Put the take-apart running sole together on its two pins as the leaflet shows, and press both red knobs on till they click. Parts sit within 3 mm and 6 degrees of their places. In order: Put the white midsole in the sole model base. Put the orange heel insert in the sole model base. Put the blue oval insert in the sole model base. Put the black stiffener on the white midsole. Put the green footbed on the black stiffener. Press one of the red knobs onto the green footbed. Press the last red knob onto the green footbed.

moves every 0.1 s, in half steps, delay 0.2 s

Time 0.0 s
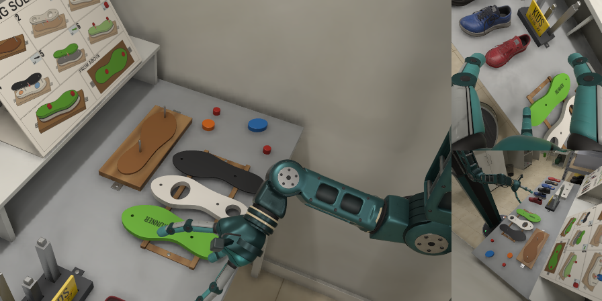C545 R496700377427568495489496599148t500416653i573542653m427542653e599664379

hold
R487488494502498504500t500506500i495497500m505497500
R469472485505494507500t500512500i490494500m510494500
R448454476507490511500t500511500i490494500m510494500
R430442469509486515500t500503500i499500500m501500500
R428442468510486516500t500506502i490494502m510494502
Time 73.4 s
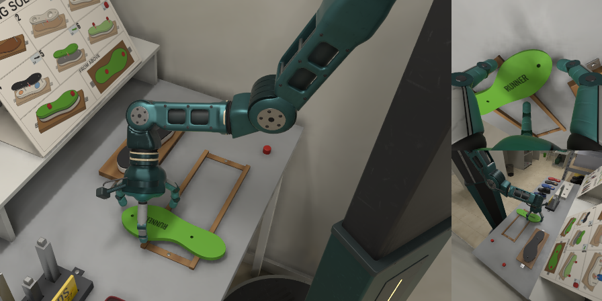C545 R469724422500600499499501600111t500436653i555532652m445532652e530643430

Rt500503500i496497500m504498500
Rt500504500i496497500m504497500
Ri496497500m504497500
Rt500501500i497498500m503498500
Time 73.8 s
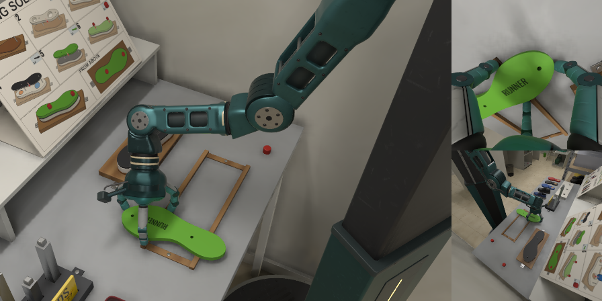C545 R469725422500600499500501600103t500439653i551530652m449529652e530643431

Rt500506500i490494500m510494500
Rt500512500i483490499m516491499
Rt500515500i482489499m518489499
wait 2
R500484500
R500466500
R499452504500512500500
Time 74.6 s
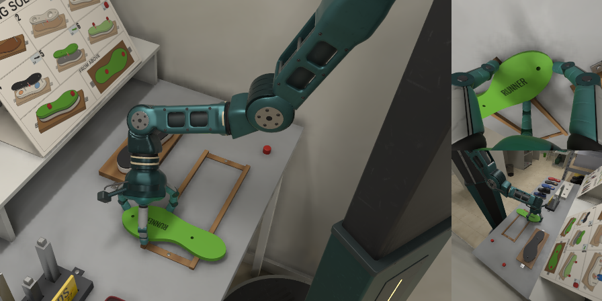C545 R469724422500600499499501600100t500439653i549528653m451528653e531644431

R498446512500526500500
R500448526500532500500
R498456540500536500500
R497468552501538498500i484489498m516489498
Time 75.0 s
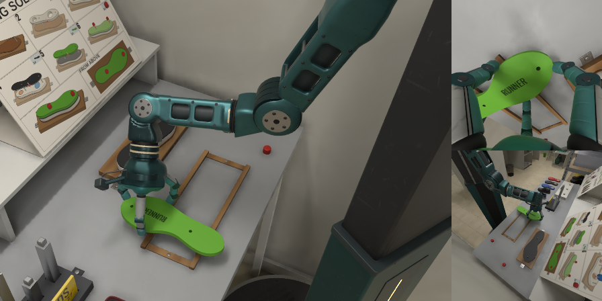C545 R469713425499600500515501599100t500439653i549528653m451528653e536646430

R496476559501538498500i484489498m516489498
R496486562500536500500i484489498m516489498
R496492562500536500500i484489498m516489498
R498496563500536500500i485489498m516489498
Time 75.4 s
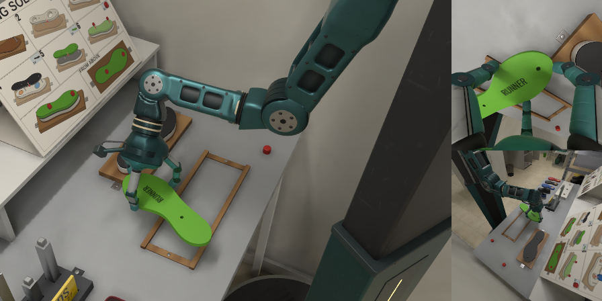C545 R469708435500600500538500592099t500439653i549528653m451528653e539646433

R497498564500536500500i485489498m516489498
R497500564500536500500i485489498m515489498
R496500562500538500500i485489498m515489498
R496500562501538498500i485489498m515488498
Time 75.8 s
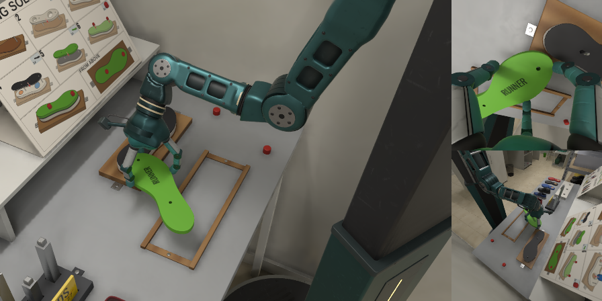C545 R468707449500600499562501579099t500439653i549528652m451528653e539646436

R498498563501536498500i485488498m515488498
R497498564500536500500i485488498m515488498
R495500563502536501500i485488498m515488498
R495500563502536501500i485488498m515488498
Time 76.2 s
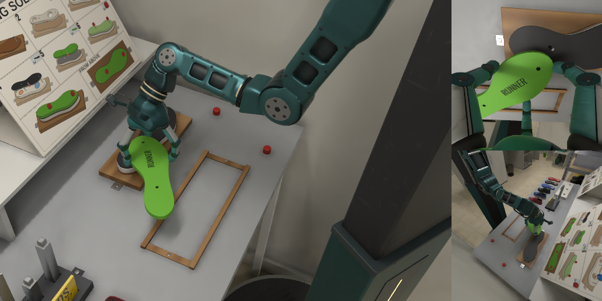C545 R468707463500600499581500559099t500439653i549528652m451528653e538645440

R498500563500536500500i485488498m515488498
R498500563500538500500i485488498m515488498
R498500563500538500500i485488498m515488498
R495498563500536500500i486488498m515487498
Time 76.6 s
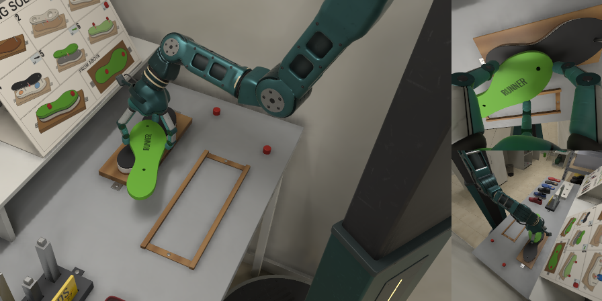C545 R467707476500600499594501534099t500439653i549528652m451528653e536644444

R496498562501534498500i486487498m515487498
R497498552503530500500i486487498m514487498
R498500537502522501500i486487498m514487498
R499500520502512501500i486487498m514487498
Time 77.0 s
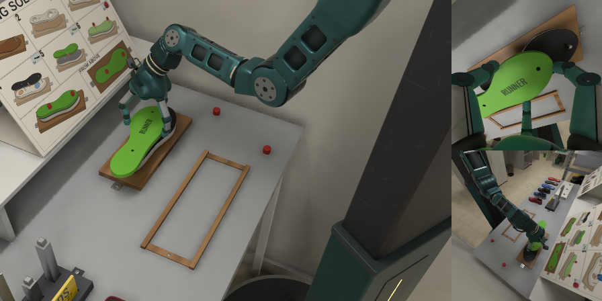C545 R466707491500600499600500506099t500439653i549528652m451528653e534641449

Ri486487498m514487498
R501498498500500500500i486487499m514487498
Ri486487499m514487498
R502500501i486487499m514487498
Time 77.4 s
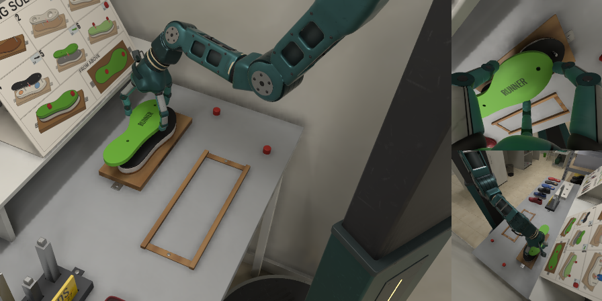C545 R466707493500600500600500500099t500439653i549528652m451528653e533641450

R512502517499500502500i486487498m514487498
R523504532t500515499i486487498m514487498
R528508536499500502500i486487498m514487498
R525512533499498502500i486487499m514487498
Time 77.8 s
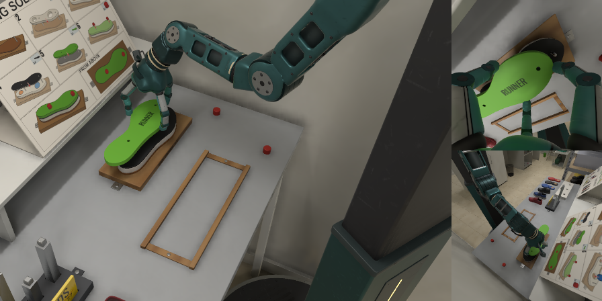C545 R468708495499600500600501500099t500439653i549528652m451528653e534641452

R515514520i486487499m514486499
R505514507i487487499m514486499
R500516500i487487499m514486499
R498514499i487487499m514486499
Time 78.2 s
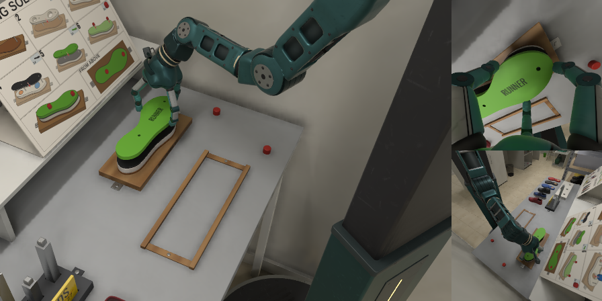C545 R472710501498600499600502501099t500439653i549528652m451528653e535640454

R501508498i487486499m513486499
Ri487486499m513486499
Ri487486499m513486498
Ri487486499m513486498
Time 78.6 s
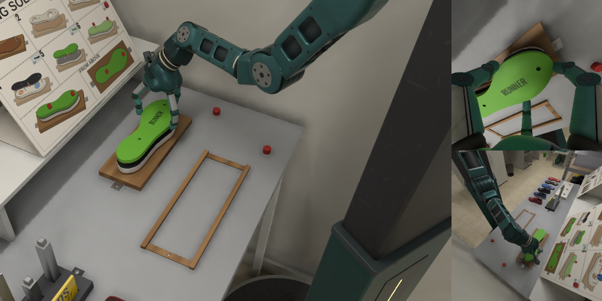C545 R472713501499600499600501501099t500439652i549528652m451528653e534640455

Ri487486499m513486498
Rt500514500i487486499m513486499
R500504500t500507500i493493500m506493500
R501514498t500501500i499500500m500500501
R501518498t500499500i501500500m499500500
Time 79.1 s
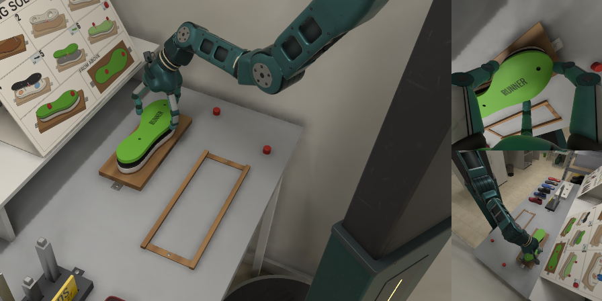C545 R472714501499600499600501501100t500439652i549528652m451528653e534640455

R500514500t500499500i501501500m499501500
R500508500t500499500i502501500m498501499
Rt500498500i502501500m498501500
Rt500492500i508504500m492504500
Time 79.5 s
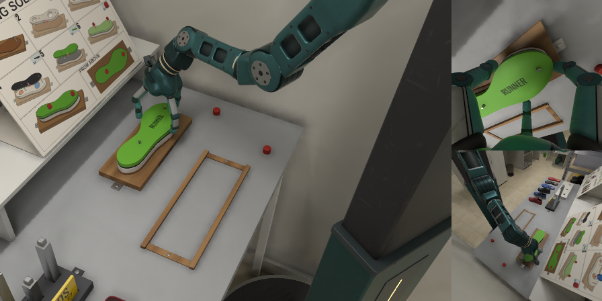C545 R472716501499600499600501501105t500436652i551530652m449530653e533639456

Rt500494500
Rt500497500
Rt500501500
Ri501501500
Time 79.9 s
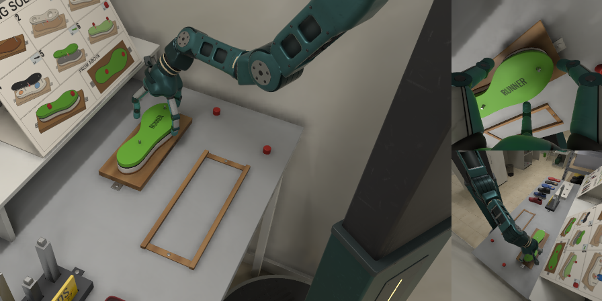C545 R472716501498600499600502501119t500431653i558534652m442534653e534639456

R502488501t500511500i495497500m504498500
R506468502503502503500t500514500i490494500m509495500
R521458512509504508500t500511500i490494500m509495500
R542464524519504515500t500505500i490494500m509495500
R560476534525504517500t500503500i490494500m510494500
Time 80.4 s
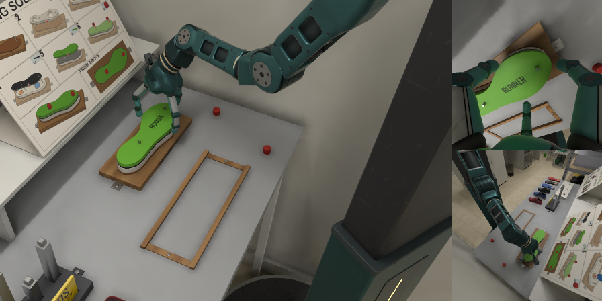C545 R473712502497600501600503500102t500443653i552530652m447530653e537641453

R569488538527506517500t500503500i490494500m510494500
R574500545524506512500t500506500i490494500m510494500
R578512550516508500500t500508500i490494500m510494500
R578522553502508488500t500511500i490494500m511494500
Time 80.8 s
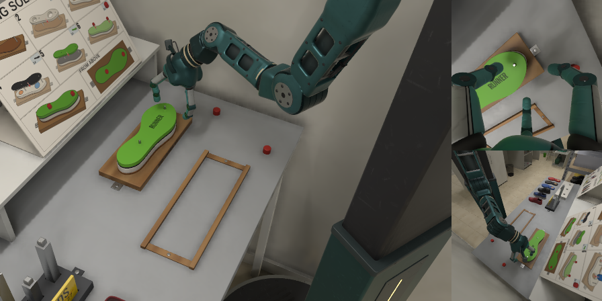C545 R488708510485597520599516498079t500448653i539522652m460523653e550647444

R575530551488506480500t500512500i490494500m511494500
R566528546482506480500t500512500i496497500m506496500
R552522537484506485500t500512500i496497500m505497500
R535514523490504490500t500502499i496498499m504498499
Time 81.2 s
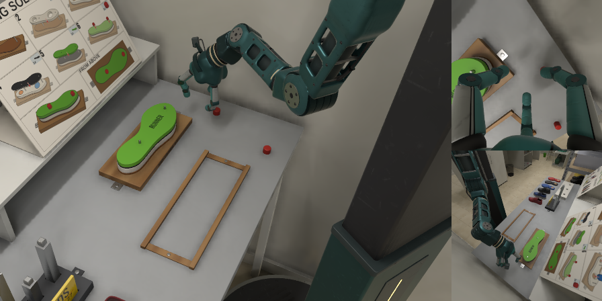C545 R502712520495598517600507493054t500460653i528516653m471517653e550645451

R515506510t500505498i489494497m511494497
Rt500504500i498499500m502499500
Rt500506499i497498499m504498498
Rt500499501i504502501m496502501
